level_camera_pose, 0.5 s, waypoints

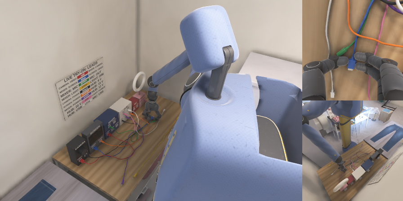R 53 1228 1334, 1 100 1, -94 0 35, 15, tips 0 -22 159, 15 13 160, -15 17 161. Base. Camera 1234, 3 61 79, 100 -4 0
R513807584501600501406500535015t500500500i500500500m500500500 B500500500

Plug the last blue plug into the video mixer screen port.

R513807583501600501406500535011i500491500
